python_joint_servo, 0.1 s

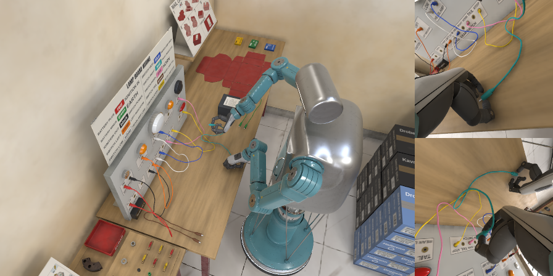R joints 75 54 -98 120 19 -34 -62, 520 -138 159, 97 15 -18, -24 67 -71, 1, tips 18 35 106, 18 56 108, 7 45 63. L joints 27 1 -72 97 -17 -105 89, 351 -25 -5, 0 0 -100, -92 -38 0, 12, tips 17 -28 106, 17 -66 107, 6 -43 74. Torso joints 353. Base. Camera 200 877 1329, 20 -61 -77, -95 -32 0
right.servo_j([1.311, 0.941, -1.712, 2.094, 0.330, -0.594, -1.090])
right.gripper.move(0.001)
right.move_thumb(0.018, 0.035, 0.106)
right.move_index(0.018, 0.056, 0.108)
right.move_middle(0.007, 0.045, 0.063)
left.servo_j([0.465, 0.011, -1.263, 1.699, -0.299, -1.832, 1.551])
left.gripper.move(0.012)
left.move_thumb(0.017, -0.028, 0.106)
left.move_index(0.017, -0.066, 0.107)
left.move_middle(0.006, -0.043, 0.074)
torso.move(0.353)
base.move(0.000, 0.000, 0.000)

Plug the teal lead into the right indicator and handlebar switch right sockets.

right.servo_j([1.312, 0.941, -1.712, 2.093, 0.332, -0.593, -1.091])
right.gripper.move(0.000)
right.move_thumb(0.021, 0.053, 0.096)
right.move_index(0.023, 0.037, 0.093)
left.servo_j([0.464, 0.011, -1.264, 1.692, -0.296, -1.825, 1.550])
left.gripper.move(0.008)
left.move_thumb(0.018, -0.032, 0.105)
left.move_index(0.018, -0.063, 0.106)
left.move_middle(0.006, -0.043, 0.072)
